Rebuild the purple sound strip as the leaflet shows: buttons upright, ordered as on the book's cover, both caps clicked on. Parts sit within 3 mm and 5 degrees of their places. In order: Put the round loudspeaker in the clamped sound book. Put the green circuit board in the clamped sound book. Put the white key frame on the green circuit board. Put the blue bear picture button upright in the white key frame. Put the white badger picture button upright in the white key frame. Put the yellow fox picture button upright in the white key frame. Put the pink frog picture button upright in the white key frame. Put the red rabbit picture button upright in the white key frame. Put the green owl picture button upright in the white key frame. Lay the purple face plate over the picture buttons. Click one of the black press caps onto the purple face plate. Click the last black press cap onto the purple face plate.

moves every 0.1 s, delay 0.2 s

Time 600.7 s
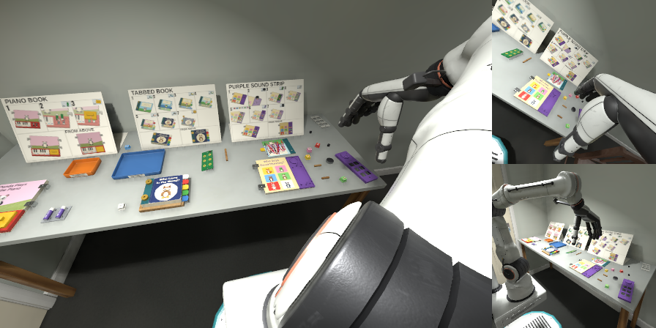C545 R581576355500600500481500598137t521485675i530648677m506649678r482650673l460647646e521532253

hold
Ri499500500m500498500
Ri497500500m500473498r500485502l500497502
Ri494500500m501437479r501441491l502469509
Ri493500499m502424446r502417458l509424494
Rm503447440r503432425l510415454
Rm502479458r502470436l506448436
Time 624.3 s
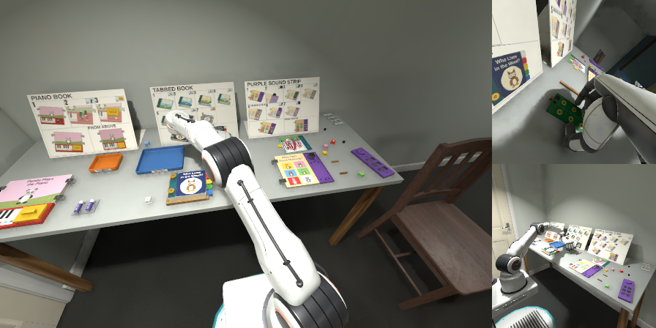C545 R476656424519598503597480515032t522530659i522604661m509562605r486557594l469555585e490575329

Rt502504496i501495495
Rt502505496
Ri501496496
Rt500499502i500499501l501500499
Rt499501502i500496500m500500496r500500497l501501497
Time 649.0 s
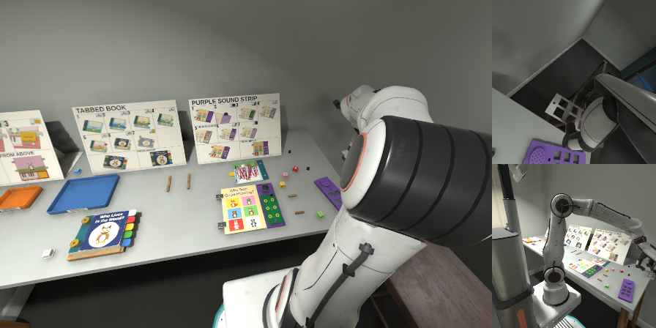C545 R612624379499600501598501520031t523531657i523602657m509564589r485561579l468559572e539531277

R507533481
R503523492499501499500
hold
hold
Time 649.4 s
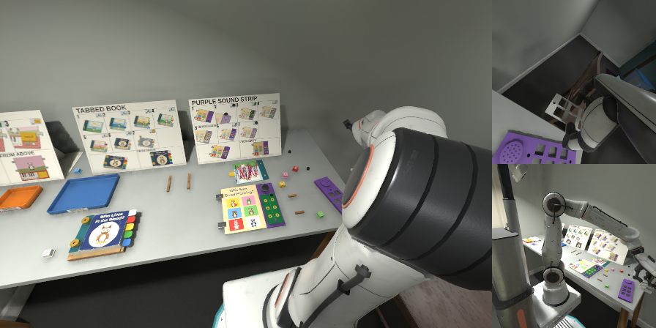C545 R617636364499600501598501518031t523531657i523602657m509564589r485561579l468559572e537531272

hold
hold
B500505500
B500515500
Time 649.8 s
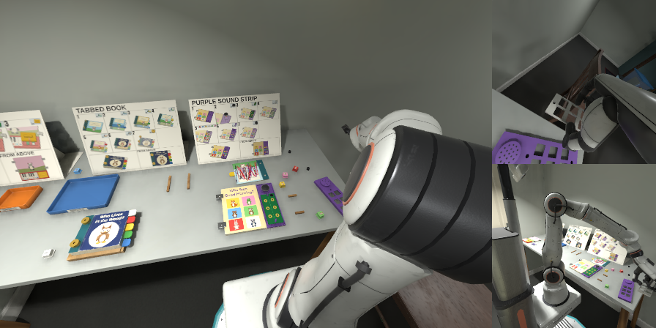C545 R618638364500600500599500517031t523531657i523602657m509564589r485561579l468559572e537531272

B500526500
B500535500
R499499499 B501544500
B501552500
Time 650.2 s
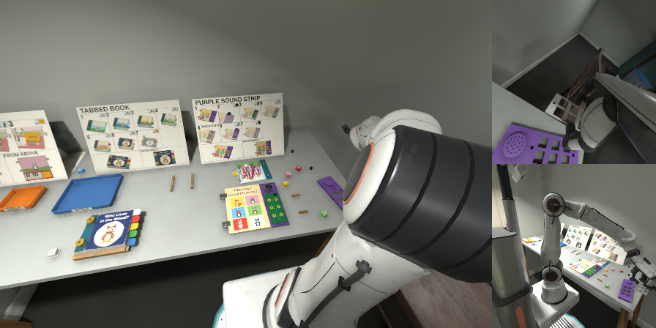C545 R617638364500600500599500517031t523531657i523602657m509564589r485561579l468559572e537531272

B501558500
B500563500
B500566500
B501569500
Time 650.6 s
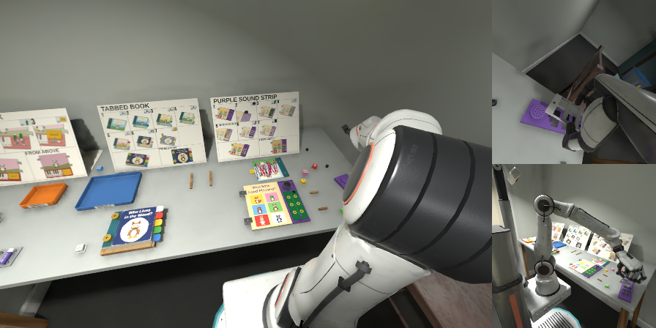C545 R617638364500600500599500517031t523531657i523602657m509564589r485561579l468559572e534531272

B501568500
B501566500
B501562500
B501556500
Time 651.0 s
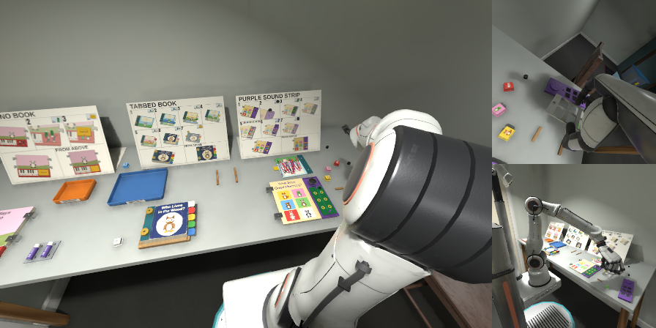C545 R618638364500600500599500517031t523531657i523602657m509564589r485561579l468559572e534531272

B500549500
Rt500513495i501489497 B500543500
B500533500
B500523500
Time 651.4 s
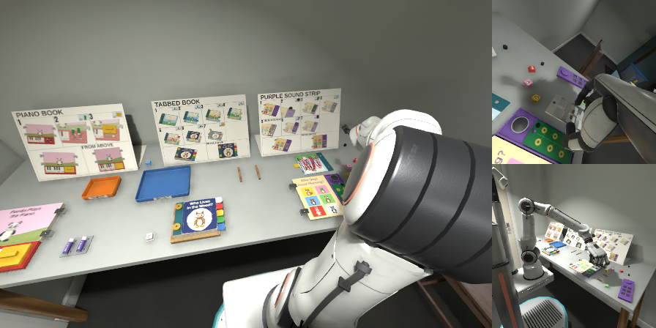C545 R618638364500600500599500517031t523531657i523602657m509564589r485561579l468559572e535531272

B500512500
hold
hold
hold
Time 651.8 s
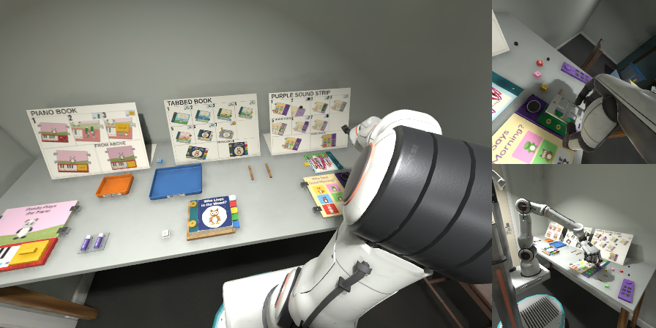C545 R618637364500600500599499517030t522532657i523602658m509564589r485561579l468559572e538531272

hold
hold
R494509499
R490519499
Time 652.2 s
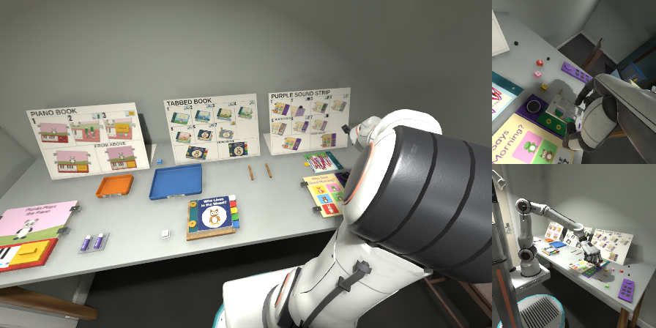C545 R618638364500600500599500517030t522532657i523602658m509564589r485561579l468559572e537531272

R492523500
R497520500
R499512500
hold
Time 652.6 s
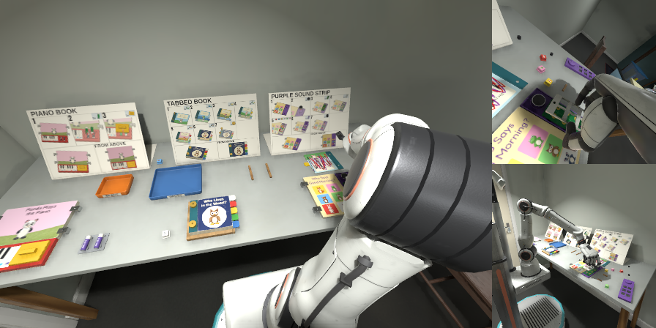C545 R615645364500600500599500517030t522532657i523602658m509564589r485561579l468559572e538531274

R500499499
hold
R500500499
R501502499502500500500
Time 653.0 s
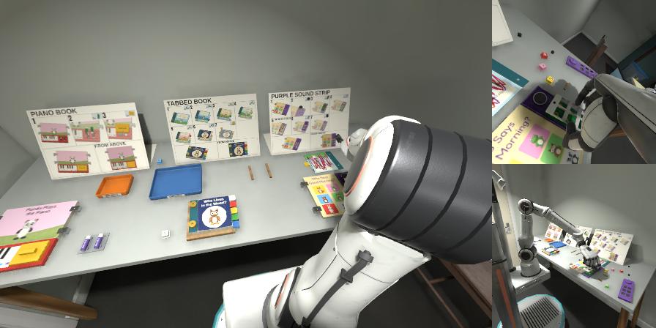C545 R615647364500600500599500517030t522532657i523602658m509564589r485561579l468559572e539531275

R501503498505500500500
R502504497506499500500
R501504498506499500500
hold
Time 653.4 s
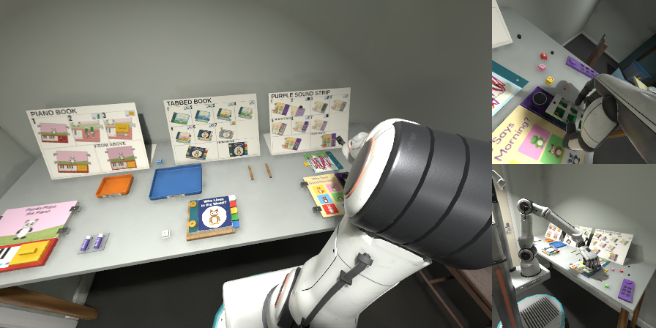C545 R615648363500600505598499517030t522532657i523602658m509564589r485561579l468559572e539531275

R500500499
hold
hold
hold
R499500501
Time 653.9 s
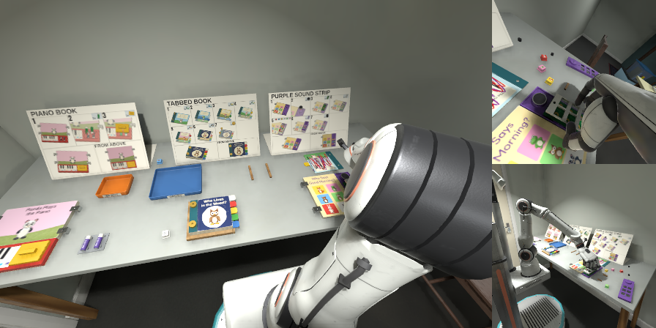C545 R616650363500600509598499518030t522532657i523602658m509564589r485561579l468559572e538531273

hold
hold
R500502499
R500504499
R500506500
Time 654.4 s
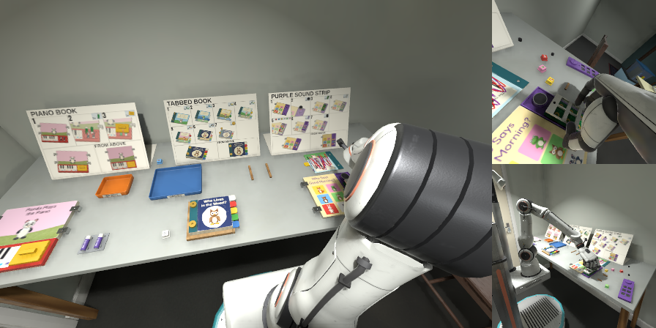C545 R616650364500600509598499518030t522532657i523602658m509564589r485561579l468559572e538531273

R500506500
R499506500
R499505499
R500503499
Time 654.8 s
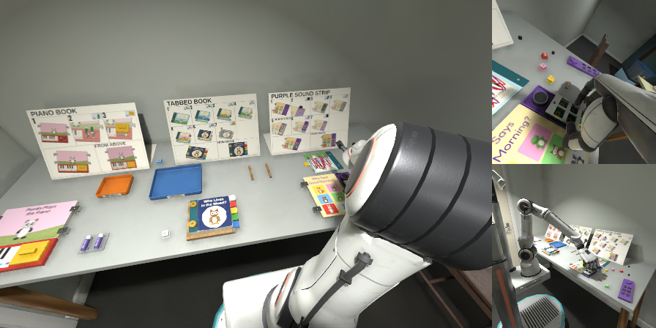C545 R616652364500600509598499518030t522532657i523602658m509564589r485561579l468559572e539531275

hold
hold
hold
Rt500506498i501494498
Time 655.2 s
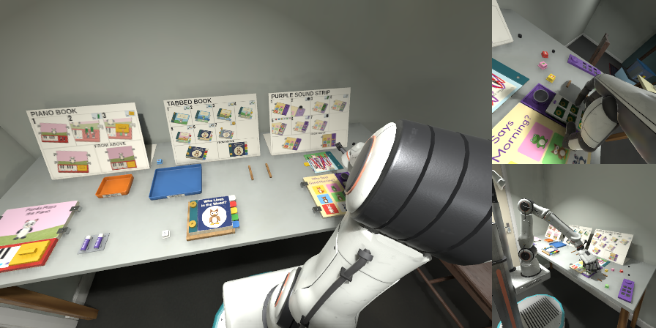C545 R616654363500600509598499518030t522532657i523602658m509564589r485561579l468559572e540531275

Rt500501500i500499500
Rt500499501i500501502
Rt499499502i499502504
Rt498499503i499503504
Rt497498505m500498506r500500504l501498503
hold
Rt499499501m500499507r500499502l501497504
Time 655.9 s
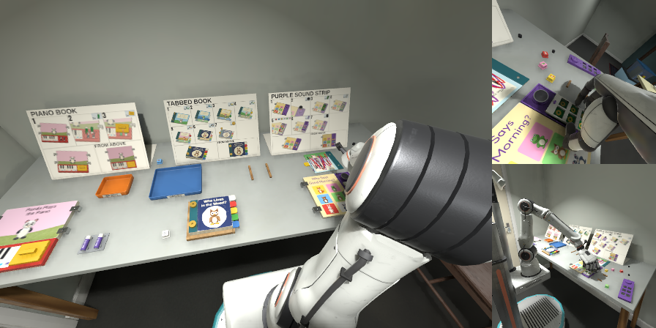C545 R616654363500600509598499518033t521531659i522605662m509564589r485561579l468559572e540531275

Rt501499500r500499503l500500502
Rt502499500m500500502l501500502
Rt502499500m500500503r500500503l501500502
Rm500499503r500500503l501499503
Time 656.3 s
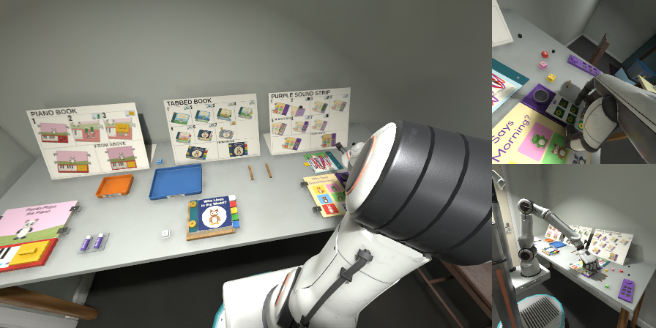C545 R616654363500600509598499518034t519529662i522606663m509563597r485559584l469556576e540531275

Rt501499500
R499492500t503505493i502494494m500500506r500498507l501499506
R499478500t503511493i503488494
R497461500501500500500t502509496i501495498
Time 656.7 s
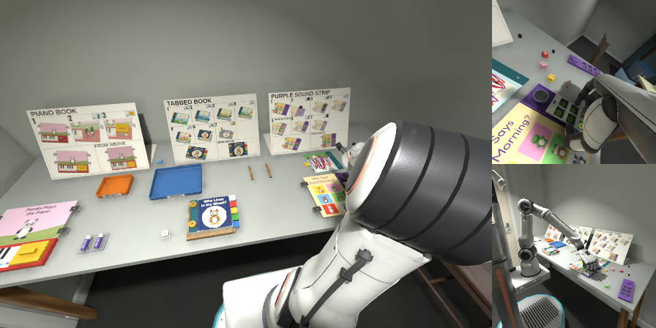C545 R616654363500600509598499518034t521528662i522606663m509562600r485559588l469556580e539531275

R492448501501500500500t499499502i499501501m499500500r500499500l501500500
R481445502501500499500t499494500i500496499m500500501r500500501l501500500
R468449504502500498500t500500498
R454461505504500498500t500498500i500504500r500500501
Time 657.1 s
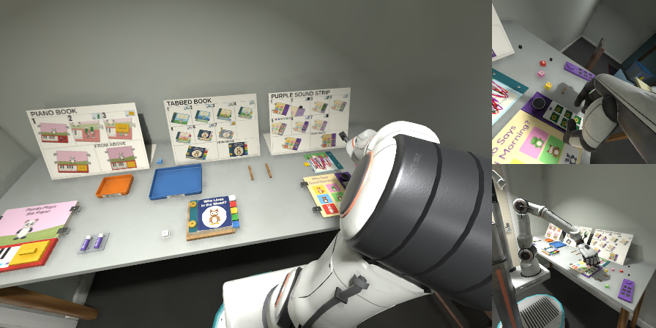C545 R614639364500600510598498518022t524537657i523598659m509562605r486557593l470555584e534531267

R445476505505500498500t501510497i501495497m500500497r500500497l500501498
R441488504507499498500t501504499i501498499m499500500r500500499l500501500
R443496503508499498500
R446501501509499499500t500504499i500496499m500500498r500500498l500500499
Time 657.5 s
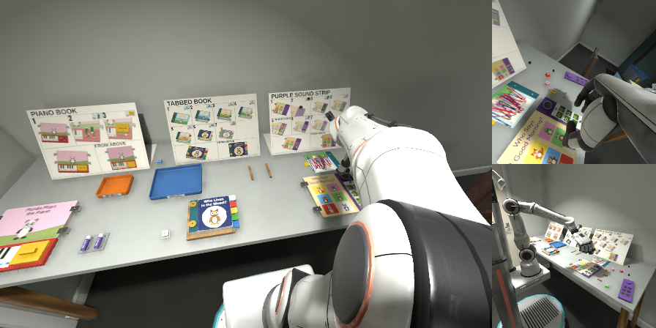C545 R597622366505599516598492517023t523535656i524597657m509562605r486557593l470555584e529532252

R448502499509499500500t501509497i501491496m501500495r500500496l501500496
R448502498510499501500t501509497i501491496r500500496l501501496
R448503497511499503500t500497501i499504502m500500503r500500503l500500502
R446503497511498504500m500500503r500500503l500500503
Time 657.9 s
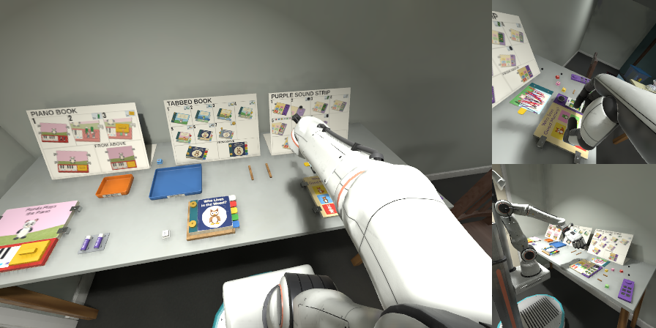C545 R576620367509596528598486516014t524542654i525591655m509562603r486557592l469556583e533534240

R443503497512498505500m500500503r500500503
R441503497511497506500m500500502r500500502l501499501
R441502498509496507500
R439502501505493507500r500500501
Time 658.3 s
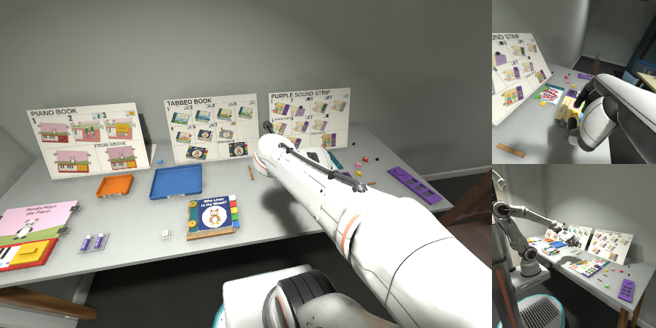C544 R550620367507588547598485514015t524541654i524593656m509562604r486557592l470556583e543536235

R439502505501488504500
R438501508499484502500
R440501510498484501500
R439500513497484501500
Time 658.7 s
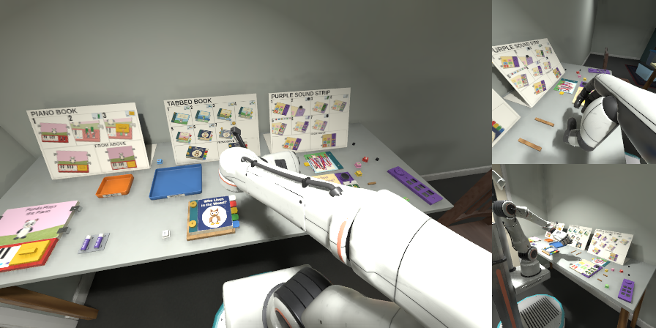C544 R527621367499583555598489519016t524540654i524593657m509561605r486557594l470555584e550535243

R440500516498484500500
R441500518498485499500
R440500520498485498500
R442500522497486497500
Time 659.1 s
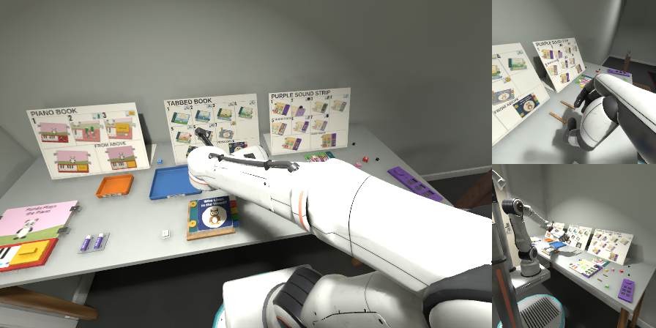C545 R498621372487585551590488542016t524540654i524593657m509561605r486557594l470555584e545532255

R443499524495487496500
R442498526493487494500
R443499526492487493500
R446499525492488493500
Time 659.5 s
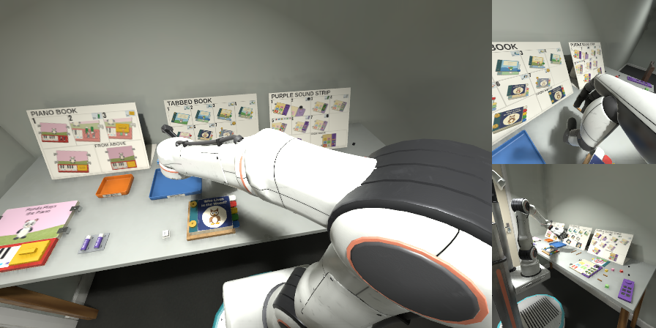C545 R472621381484589543580486559016t524540654i524593657m509561605r486557594l470555584e531531268

R449499524493489493500
R451499522493489493500
R453499521493490493500
R457499519494491494500
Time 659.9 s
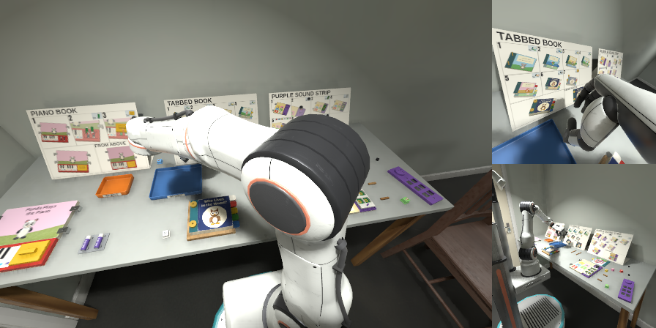C545 R449621391489595529567485573016t524540654i524593657m509561605r486557594l470555584e514535283

R459500517494492494500
R461500516495492495500
R463500515496492495500
R465502513496493496500
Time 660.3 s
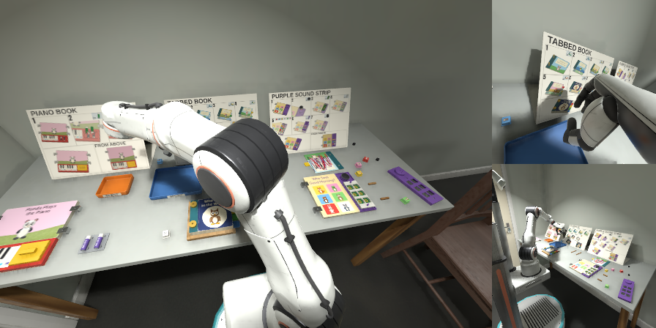C545 R430621399498598517556487582016t524540654i524593657m509561605r486557594l470555584e498544295

R465505512496493496500
R468510511497494497500
R469514510498494497500
R470522510498493497500
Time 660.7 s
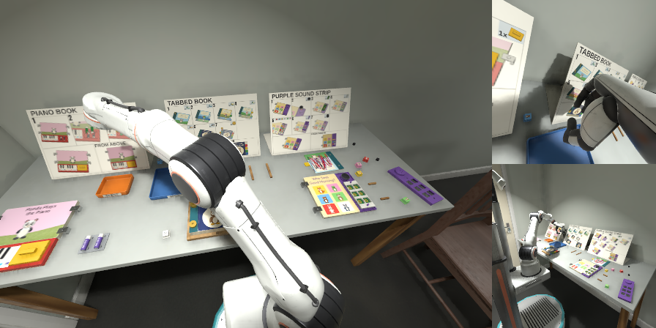C545 R415622404504599510546489588016t524540654i524593657m509561605r486557594l470555584e484557304

R470533510498492497500
R476544508498493497500
R483550505499493498500
R490545503500494499500
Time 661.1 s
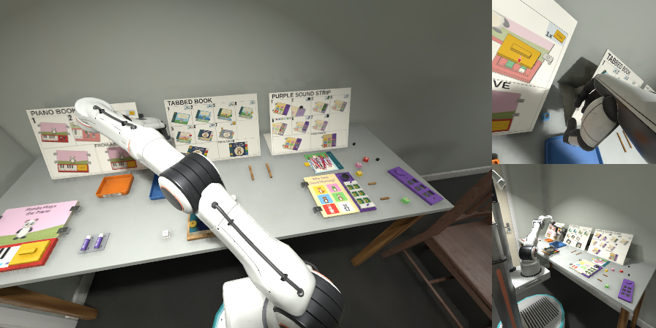C545 R403630408509599506538491592016t524540654i524593657m509561605r486557594l470555584e472575311

R495533501500495500500
R499519500
R501507499501499501500
hold
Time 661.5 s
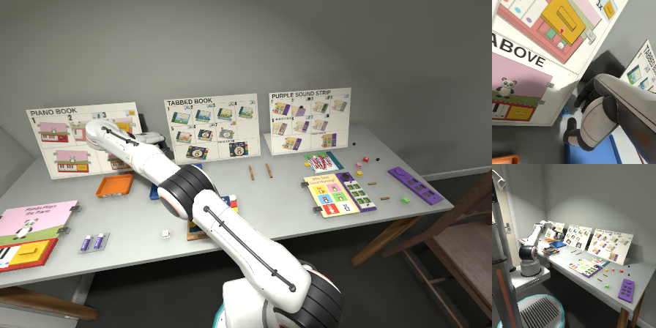C545 R397651410513599505528492596016t524540654i524593657m509561605r486557594l470555584e468584313

R501498499
hold
hold
hold
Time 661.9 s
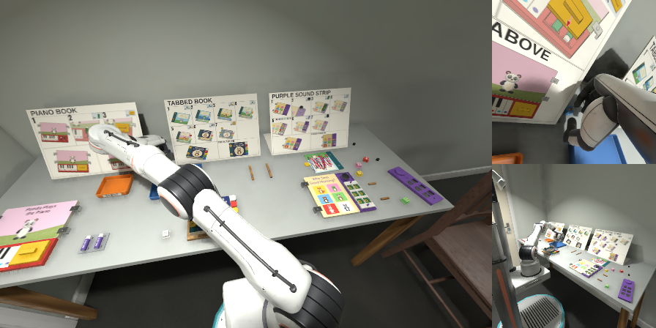C545 R397653410513599506527491596016t524540654i524593657m509561605r486557594l470555584e469583313

R502498500
hold
hold
hold
R501499507500501500500
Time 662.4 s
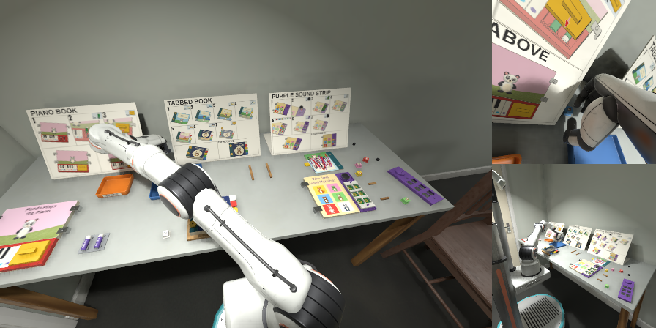C545 R397653410513599506527491596016t524540654i524593657m509561605r486557594l470555584e469583313

R500501513500502500500
R501505511
R501507503
R501506500
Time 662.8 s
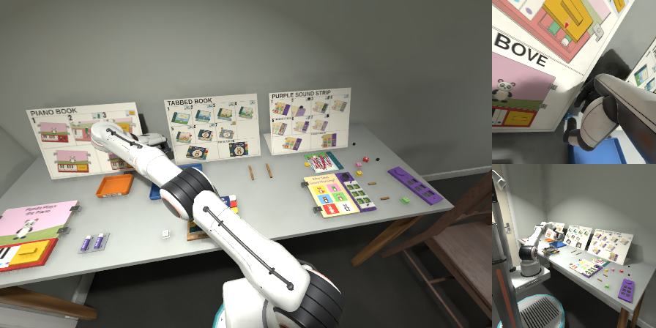C545 R397653413513599505528491596016t524540654i524593657m509561605r486557594l470555584e468588315

R501505499
R501503499
hold
hold
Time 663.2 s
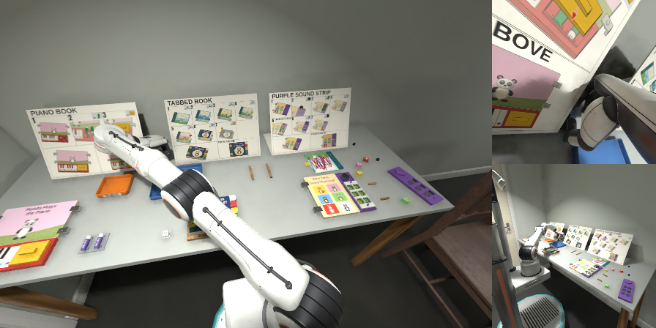C545 R397657414513599505529491595016t524540654i524593657m509561605r486557594l470555584e467590316

Rt500503500i500497500
Rt500505500i501495500
Ri501495500
Ri501495500
Rt500501500i500495500
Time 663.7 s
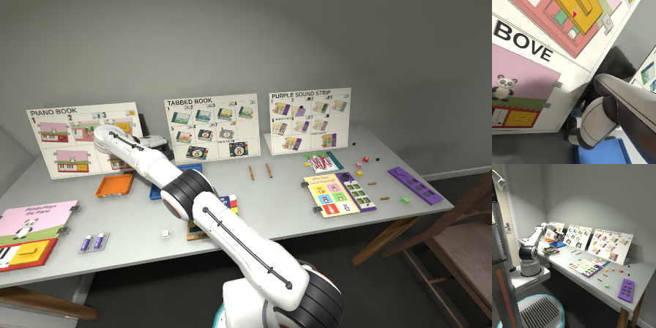C545 R396656414513599505529491595012t524543654i525591657m509561605r486557594l470555584e467590316

Rt500502500i500495500
Rt500503500i500499499
Rt500501499i500498498m500500499r500500499
Rt500503498i501495497m500500496r500500496l500501497
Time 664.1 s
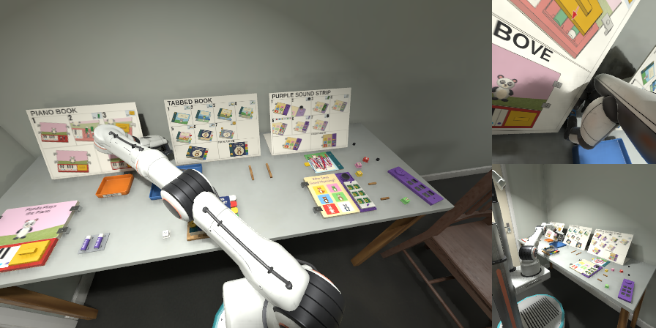C545 R396656414513599505529491595006t524546655i525585657m509561605r486557594l470555584e467590316

Rt500505497i501493497m500499495l501500496
Rt501504498i501495498m500500495r500500496l501501496
Rt500502500i500497500m500500495r500500496l501501496
Rm500500495r500500496
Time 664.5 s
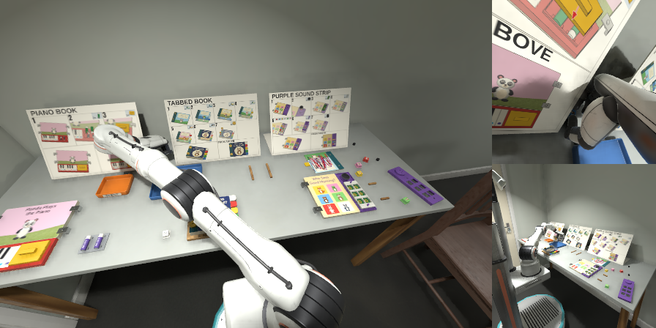C545 R396656414513599505529491595004t525547653i526583656m509561601r486557590l470556581e467590316

Rm500500496r500501496l500501497
Rm500501496r500501496l500501497
R502498499i501497498
R502489499t500503499i501496498m500501497r499501497l500501497
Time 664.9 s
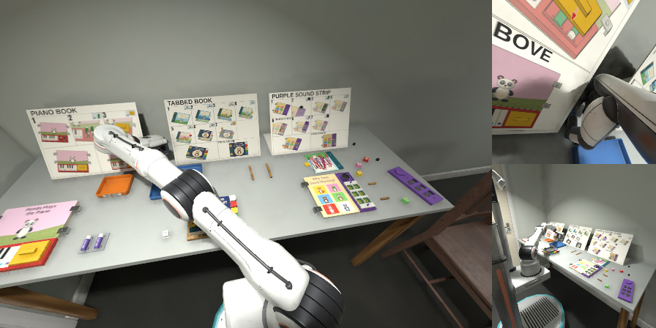C545 R396656414513599506529491595004t525547654i525583657m509561595r486557585l470557577e467590316

R502477499500498500500t500504499m500501497
R505459499500493501500t500503499i500497499m500501497r500502498l500501498
R511448498500489501500t500502499i500499499m500501499r500502499
R519447496500488501500i500498499m500500501l501500500
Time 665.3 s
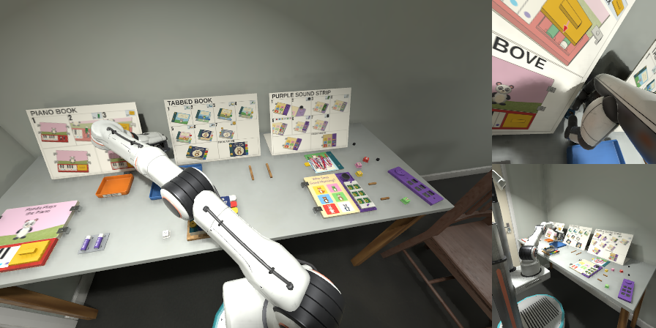C545 R397650414513599506526491596005t525547654i526582656m509563591r486558582l469559574e468588316

R524457495500488500500t500503499m500500501r499501499
R528467495500487500500t501504499i501497499m500500499r499501499
R532474494500488501500t501505498i501496498l500500499
R536482494500488501500i501495498r500501499
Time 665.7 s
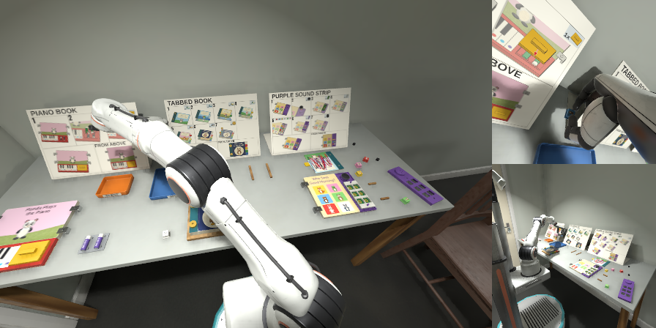C545 R405630413511599508508491599005t524547654i526583656m509563591r486560581l469559573e479566310

R539488493500487501500t501506497i501494497
R543493492499486501500r500501499l500501500
R546496492499485500500t500508497i501493497
R546497492500484500500
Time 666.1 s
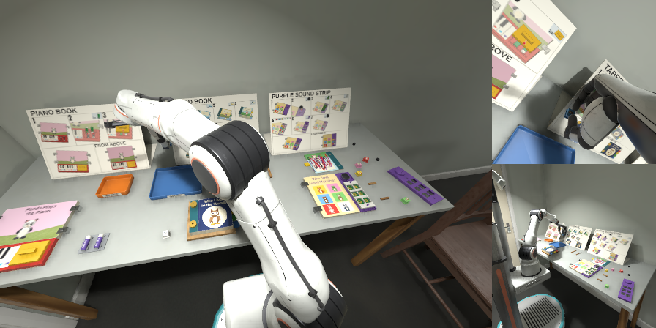C545 R420624410509599510488491599005t525547654i526583656m509564589r486561580l469559572e495548302

R544498493500484501500
R538498494499487501500
R533499495499489500500
R528499495499490500500
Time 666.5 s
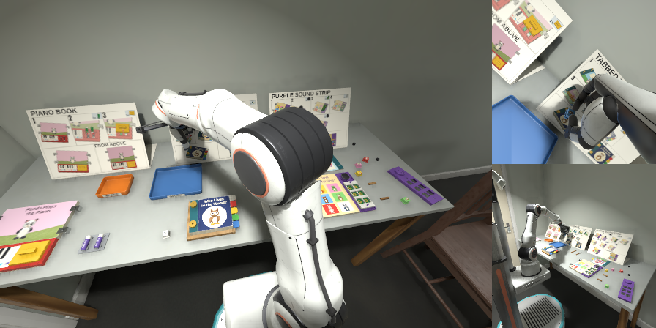C545 R438624408506599512465491593004t524548654i526583657m509564589r486561580l468560572e512538293

R525498496500491501500
R522498496500492501500
R520499496499493500500
R518499497499494500500
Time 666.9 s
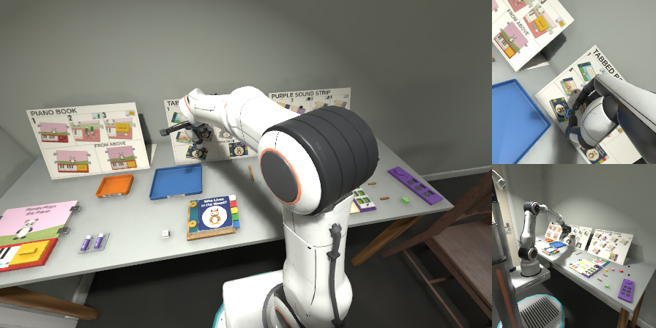C545 R450624406503599513451490587004t524548654i526583657m509563589r486561580l468560572e520534288

R517499497499494500500
R518499497499493500500
R517499497500493500500
R517499497500494500500
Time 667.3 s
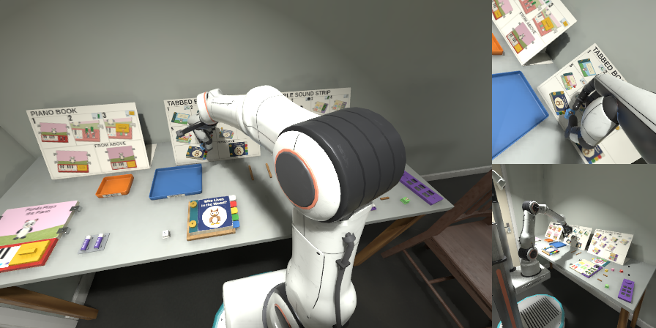C545 R456624405502599513444491582004t524548654i526583657m509564589r486561580l468560572e524533285

R518499497500494500500
R518499497499493500500
R518500496499493500500
R519499497499493500500
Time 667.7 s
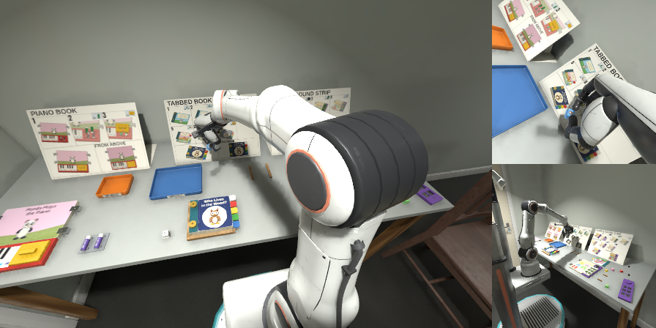C545 R464623404501599513435491575004t524548654i526583657m509563589r486561580l468560572e527532283

R520499497500493500500
R522499496500492501500
R523500496499491500500
R525500496499491500500
